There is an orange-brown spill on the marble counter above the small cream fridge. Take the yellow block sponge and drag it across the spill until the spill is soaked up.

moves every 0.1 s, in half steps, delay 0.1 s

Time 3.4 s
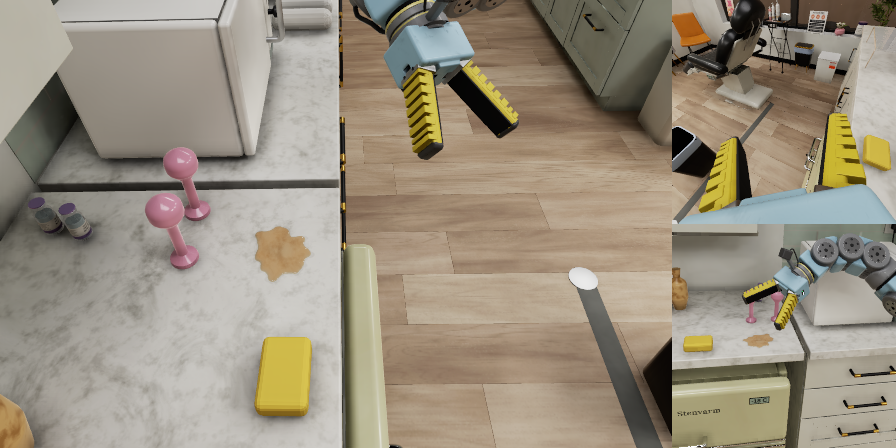C548 R535581354539550423419480445092e534573449

hold
B504500494
B514500479
B526500463
B533501454
B527502457
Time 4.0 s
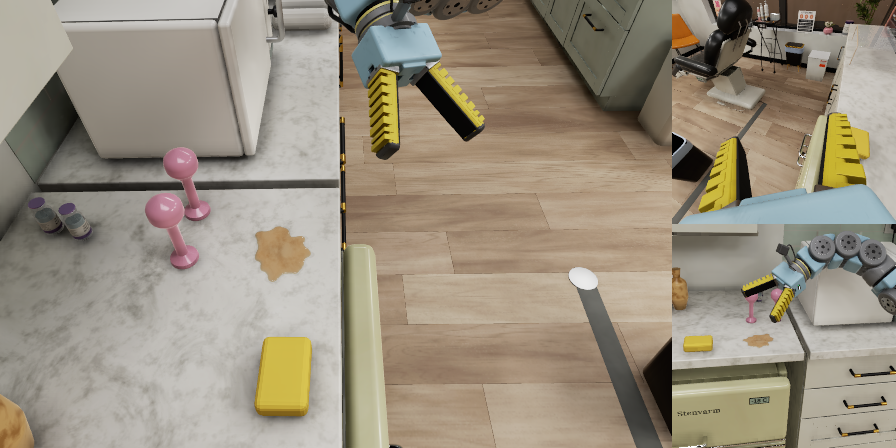C548 R521581353533550420415480452092e529573448

B511501470
hold
hold
hold
hold
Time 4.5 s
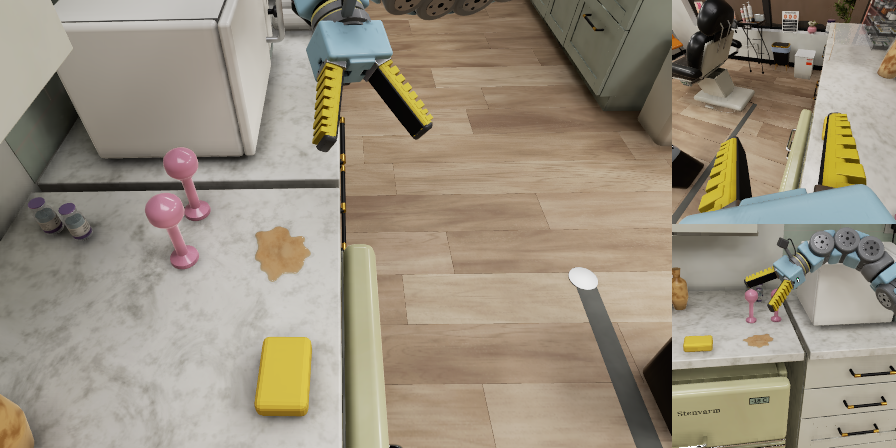C548 R509581355528550418411480458092e522573450

hold
hold
R485516483503514496500
R467534467508526494500
R464542460509530491500
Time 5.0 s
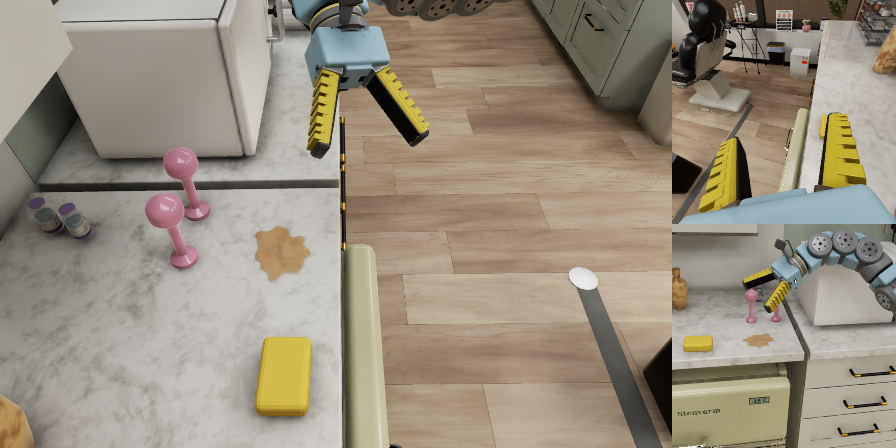C548 R507584353523551417408482464092e523574449

R461540459507534492500
R464542460510536493500
R461542459510536493500
R459542460510536493500
R463542459508534494500
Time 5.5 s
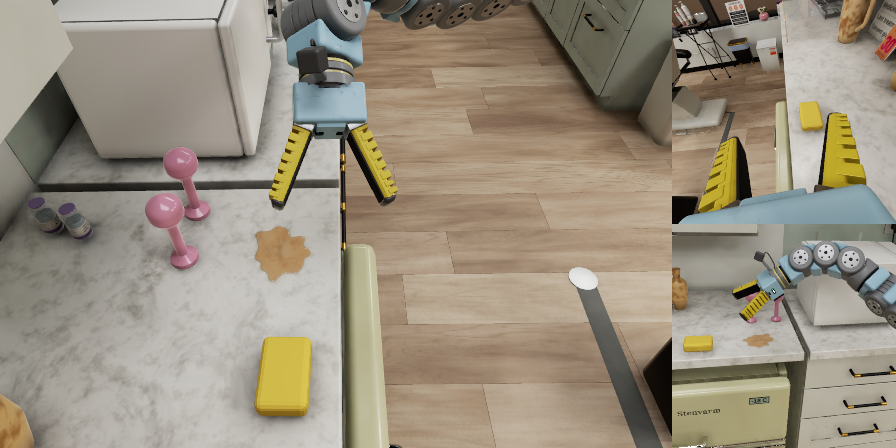C548 R495595342503557418401493492092e528575439

R461542459509536495500
R459542460511536494500
R463540463510534493500
R469536467509530495500
R483520480506520499500
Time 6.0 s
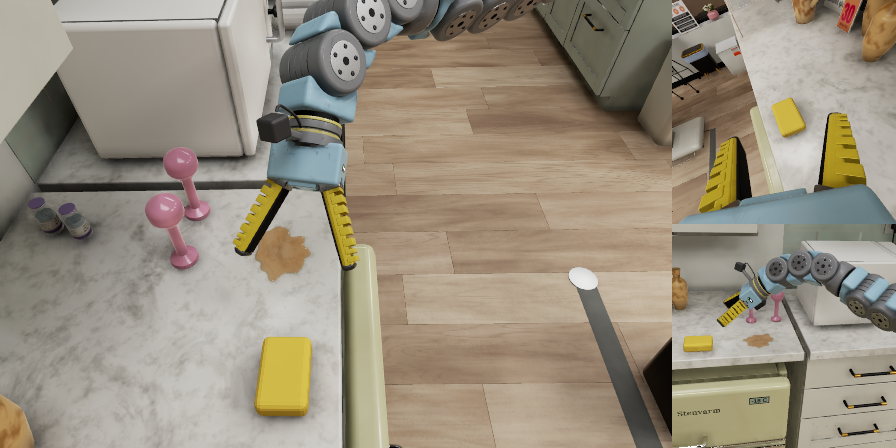C548 R483607331482565426403500524092e537570419

R497510495
hold
hold
hold
hold
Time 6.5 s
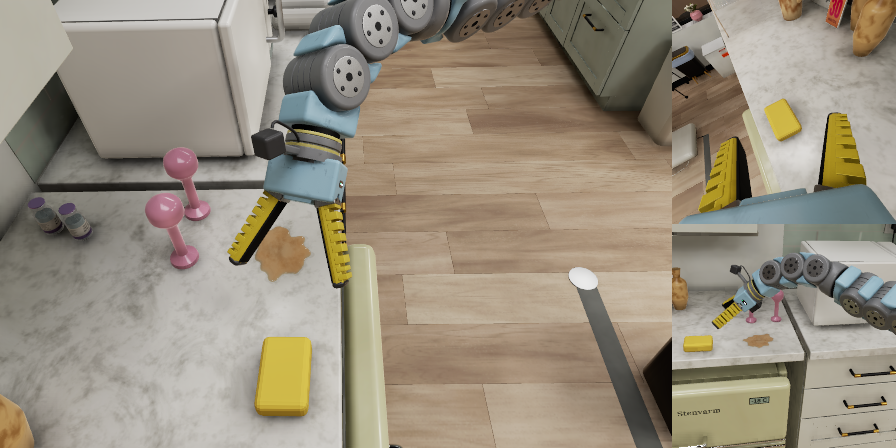C548 R483608330479566428404500528092e538569417

R501520484498506501500
R499542467496512500500
R499558455494516501500
R496562457495518503500
R502564465
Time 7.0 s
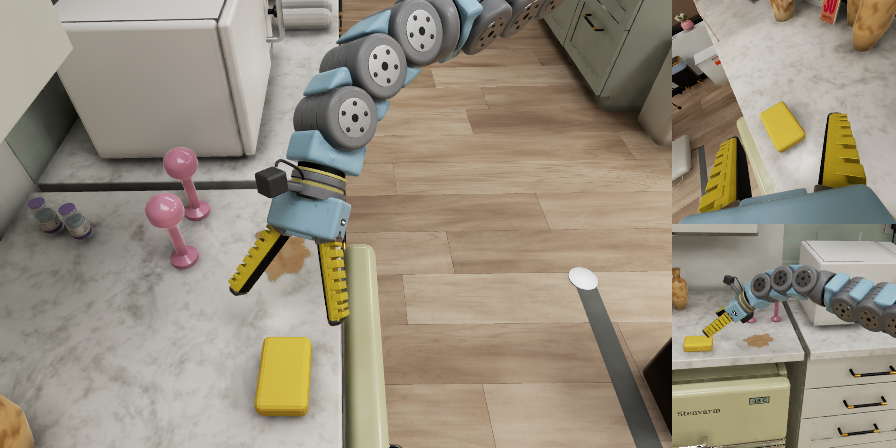C548 R482618323473563428407501536092e541570410

R501556472
R498550483501502502500
R500540487
R501522493
R499508498
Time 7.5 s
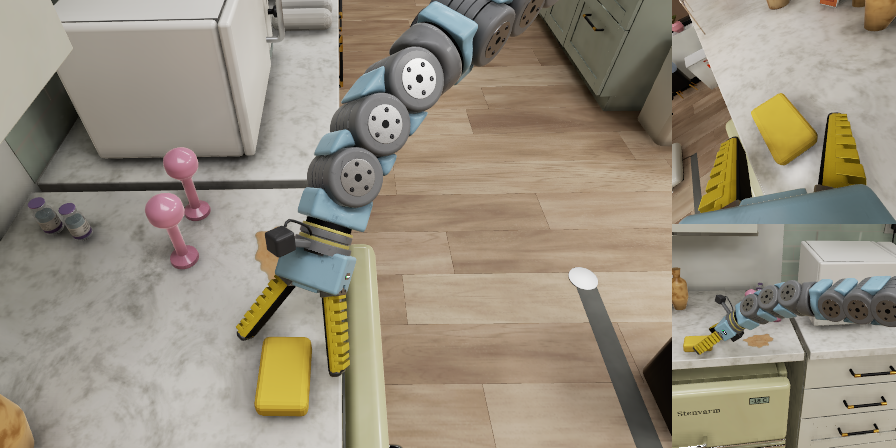C548 R482631317470563428408500539092e540571402

hold
hold
R502502499
R502506499500500500460
R500504500500500500460
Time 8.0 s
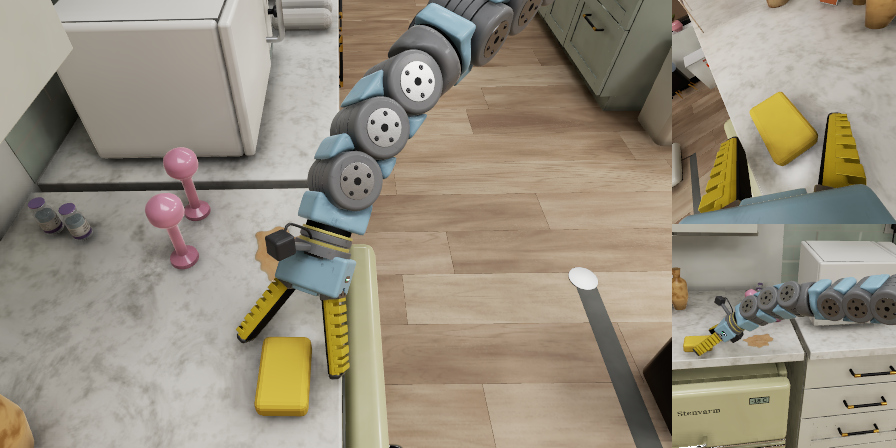C548 R482632317469563428408500539092e539571401

R500502500500500500460
R500500500500500500460
R500500500500500500474
hold
R501500502
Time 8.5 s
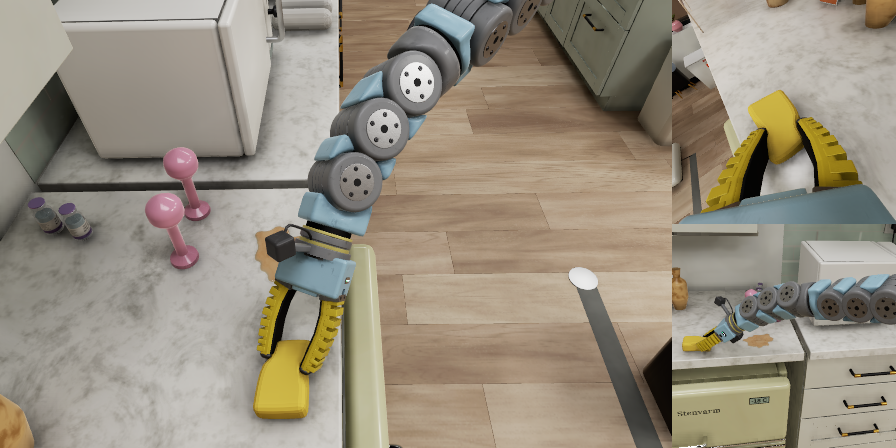C548 R482632316469563428408500539036e539571401

R500486513e514522518
R502472526e519538537
R506470542500502500500e517542550
R506474551
R509486561500504500500
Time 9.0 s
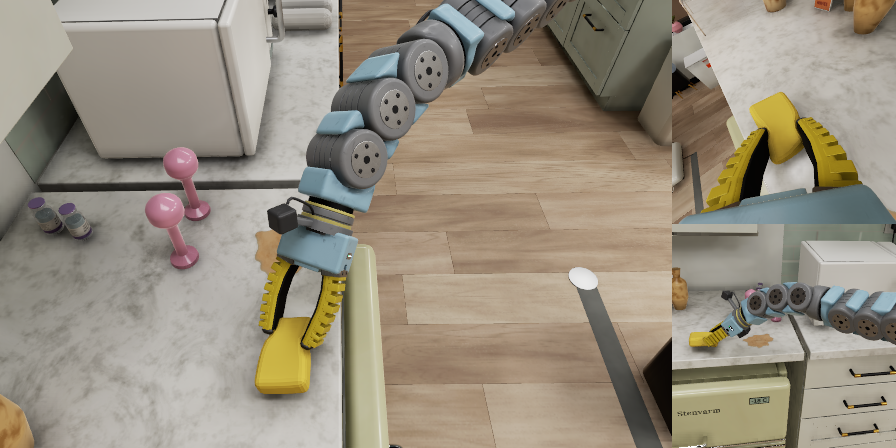C548 R484626325469563429408500540035e543579412

R507498566500508500500
R510506567500508500500
R509508570500506500500
R508510568499506498500
R507508557499504498500
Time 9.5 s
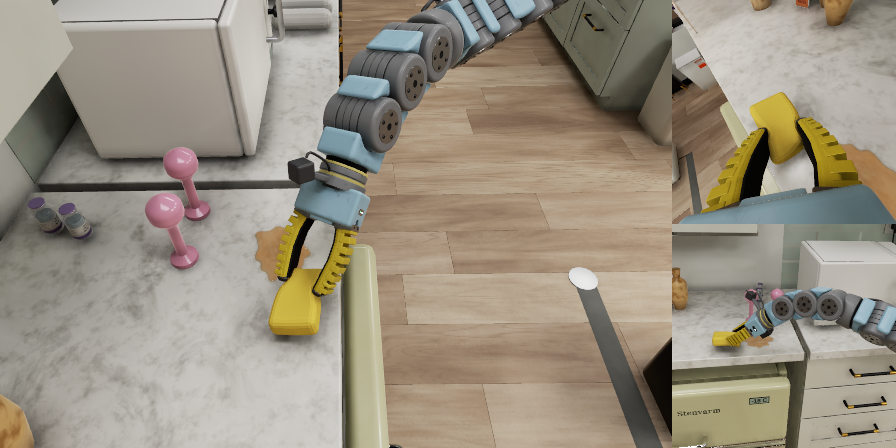C548 R486627342464563431411499546035e544586429

R506502537
R500502518499502498500
hold
hold
hold
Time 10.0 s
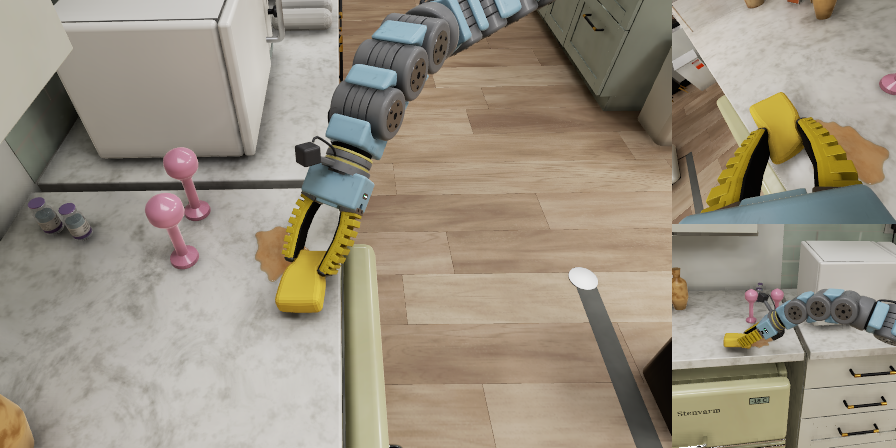C548 R487627348463563432412500548035e543589440

R496514513
R491526527499500503500
R489530540
R488524542
R484512547
